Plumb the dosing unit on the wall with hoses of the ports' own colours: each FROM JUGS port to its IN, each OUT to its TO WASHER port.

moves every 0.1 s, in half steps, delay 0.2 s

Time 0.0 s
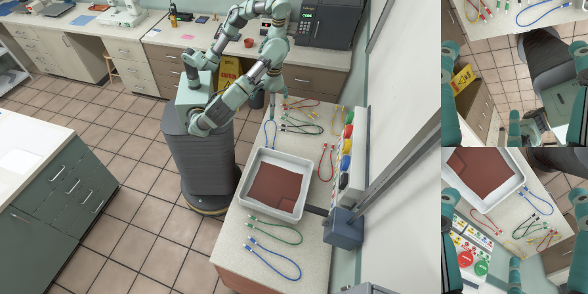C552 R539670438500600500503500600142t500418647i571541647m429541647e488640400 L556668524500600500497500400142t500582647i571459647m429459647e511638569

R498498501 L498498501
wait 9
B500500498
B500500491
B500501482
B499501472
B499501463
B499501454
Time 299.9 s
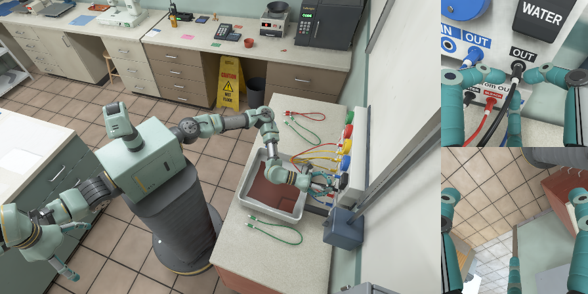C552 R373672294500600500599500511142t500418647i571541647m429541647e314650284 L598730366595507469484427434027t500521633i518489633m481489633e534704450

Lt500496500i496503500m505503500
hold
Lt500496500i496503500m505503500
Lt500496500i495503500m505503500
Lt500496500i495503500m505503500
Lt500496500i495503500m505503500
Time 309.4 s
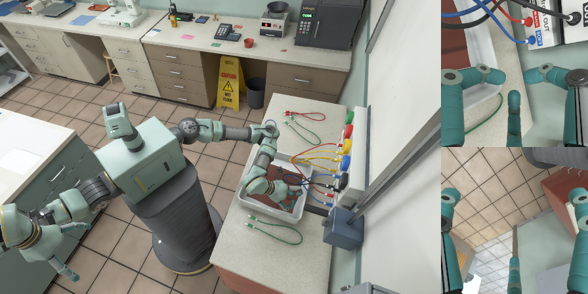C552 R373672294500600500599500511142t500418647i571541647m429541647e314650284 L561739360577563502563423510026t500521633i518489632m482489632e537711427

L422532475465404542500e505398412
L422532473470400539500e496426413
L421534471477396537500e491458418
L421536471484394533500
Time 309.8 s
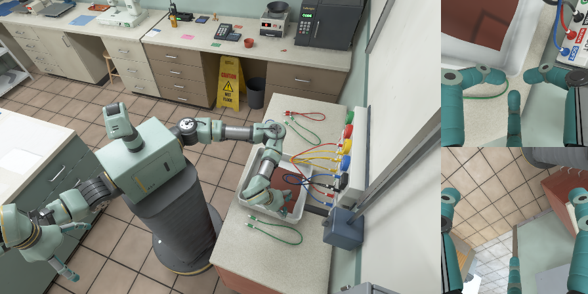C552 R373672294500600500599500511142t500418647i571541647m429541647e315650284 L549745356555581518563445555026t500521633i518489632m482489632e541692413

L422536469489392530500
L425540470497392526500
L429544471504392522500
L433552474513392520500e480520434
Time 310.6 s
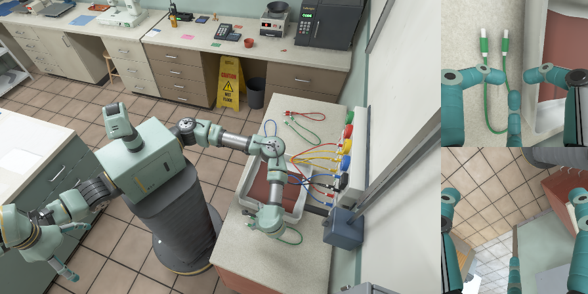C552 R373672294500600500599500511142t500418647i571541647m429541647e314650284 L524760347490589545480454587026t500521633i518489632m482489632e536687390

L481552494515458506500
L490538499508476502500
L496526501504486501500
L499514504
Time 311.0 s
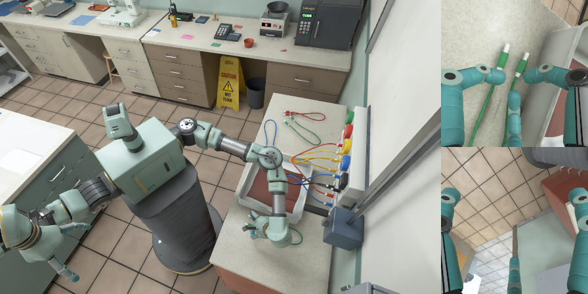C552 R373672294500600500599500511142t500418647i571541647m429541647e314650284 L518770345470583548456444570026t500521633i518489632m482489632e533695383

hold
hold
hold
hold
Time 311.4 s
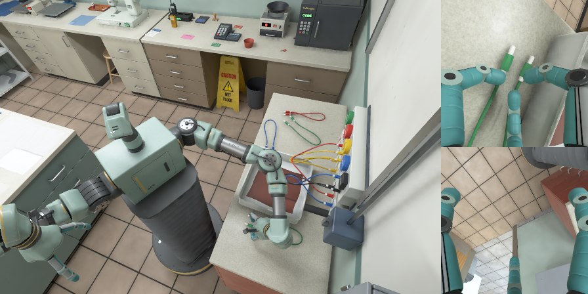C552 R373672294500600500599500511142t500418647i571541647m429541647e314650284 L518772345468582547453443567026t500521633i518489632m482489632e532698383

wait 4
L499498504
L499502504t500496498i496503498m504503498
L499506504500502500500t500498499i498502500m502502500
L499510504t500495498i494504497m506504497
L499512504499504502500t500501501i501500501m499500501
L499512504t500496498i495503497m505503497
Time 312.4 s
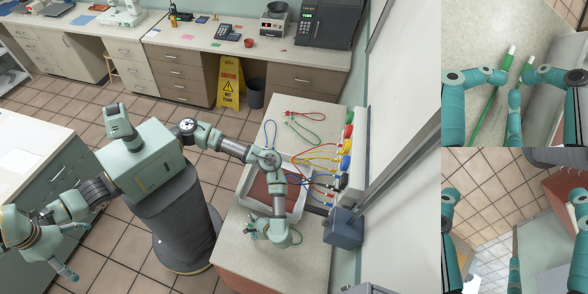C552 R373672294500600500599500511142t500418647i571541647m429541647e314650284 L518773345468582547453443567021t500519632i515491632m484491631e532698383

L499512504t500501501i502499502m498499502
L499512502500502500500t500501501
L499512502500502500500
L499512502i502499501
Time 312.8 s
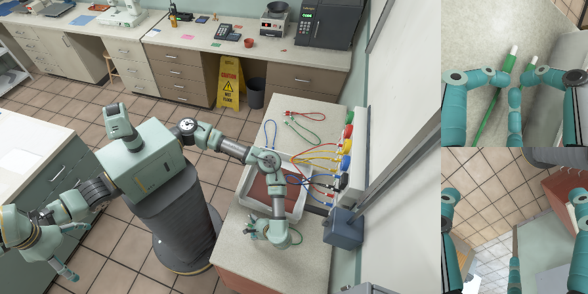C552 R373672294500600500599500511142t500418647i571541647m429541647e314650284 L518775345468582548455442568016t500517631i513492631m486492631e532700382

L501512504
L501512504
L501512504
L499512502
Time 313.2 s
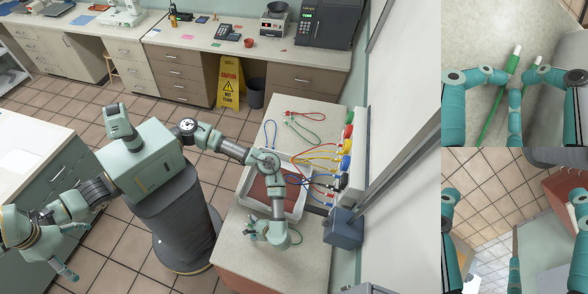C552 R373672294500600500599500511142t500418647i571541647m429541647e314650284 L518778345468582548455442568020t500518632i516491633m484491632e531702382

L499512502
L499512502
L499510502498494499500
L499498504500500500500
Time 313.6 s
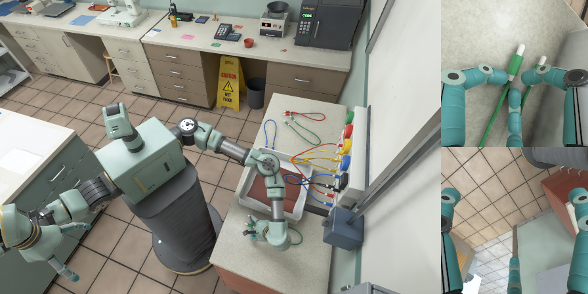C552 R373672294500600500599500511142t500418647i571541647m429541647e314650284 L518780345468582548455442568021t500518632i516491633m484491632e531703381

hold
Li500498500m500498501
hold
Li500498500m500498501
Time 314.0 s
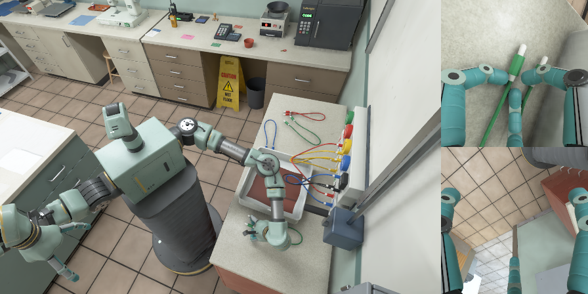C552 R373672294500600500599500511142t500418647i571541647m429541647e314650284 L518780345468582548455443568020t500518632i516491632m484492632e531704381

hold
L501498502500498500500i501499501
L499498502500480500500
L500498500500456500500m499498500
L499498502500454500500
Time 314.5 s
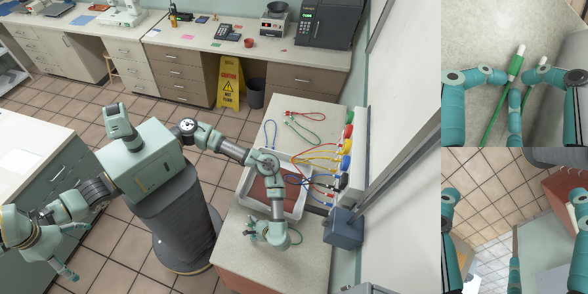C552 R373672294500600500599500511142t500418647i571541647m429541647e314650284 L518780345468582548455442568021t500518633i516490633m484491633e531703381

Lm499499500
hold
hold
Lm499500500
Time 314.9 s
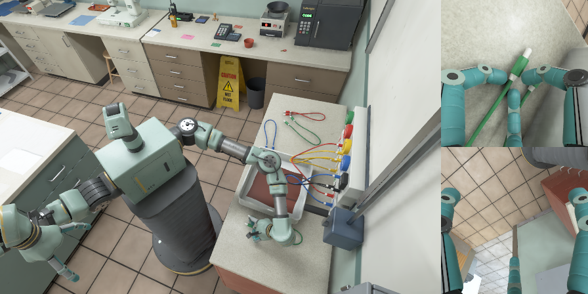C552 R373672294500600500599500511142t500418647i571541647m429541647e314650284 L518780345459582541442442557022t500518633i517490633m484490633e533703385

hold
L499500502499490502500t500495500i495503500m504503500
L499502504499466502500m504503500
L499504504500452500500t500495500m504503500
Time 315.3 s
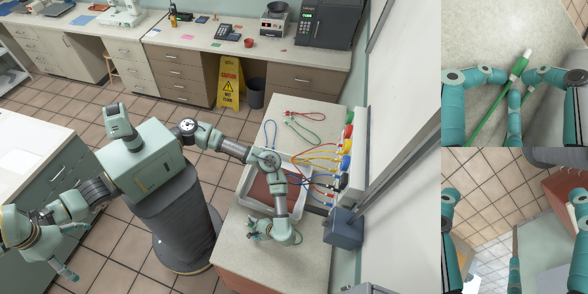C552 R373672294500600500599500511142t500418647i571541647m429541647e314650284 L518780344459582540441442557022t500518633i516490633m483490632e533703385

L497506503500460500500t500501500i495503499m504503500
L498508501i495503499m504502500
L496510501i495503500m504502500
Lt500501501i500500499m505502500
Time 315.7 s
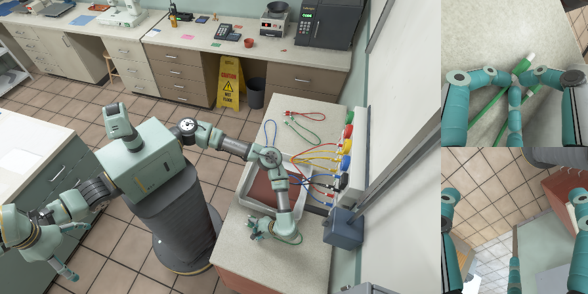C552 R373672294500600500599500511142t500418647i571541647m429541647e314650284 L517780344452582531432442545012t500515632i512493633m488493633e534703390

Lm505502500
Lt500501501m505502500
L493502508500500500500t500499500i497500499m502501498
L489496509t500497499i493502497m504502496
